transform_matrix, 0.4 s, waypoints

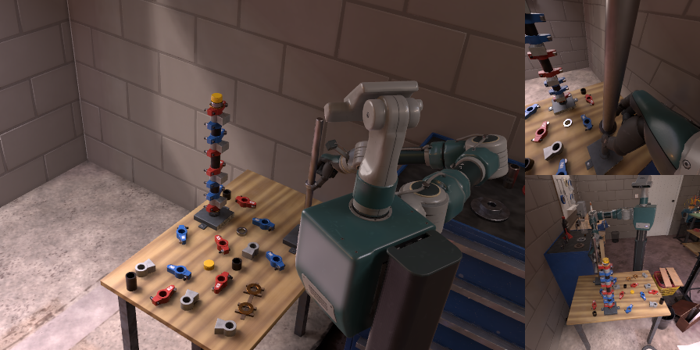R 565 -295 243, 23 46 -86, 91 -42 2, 19, tips 15 22 124, 16 66 125, 6 45 62, -10 43 56, -22 42 51. Base. Camera -543 656 1248, 68 -47 -57, -53 -85 6
matrix: 0.352 0.908 0.229 0.565 0.785 -0.419 0.457 -0.295 0.511 0.019 -0.860 0.243; gripper: 0.019; thumb: 0.015 0.022 0.124; index: 0.016 0.066 0.125; middle: 0.006 0.045 0.062; ring: -0.010 0.043 0.056; little: -0.022 0.042 0.051
base: 0.000 0.000 0.000

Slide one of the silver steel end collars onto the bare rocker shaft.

matrix: 0.461 0.837 0.294 0.565 0.726 -0.547 0.418 -0.295 0.510 0.021 -0.860 0.095; gripper: 0.003; thumb: 0.016 0.039 0.120; index: 0.018 0.050 0.120
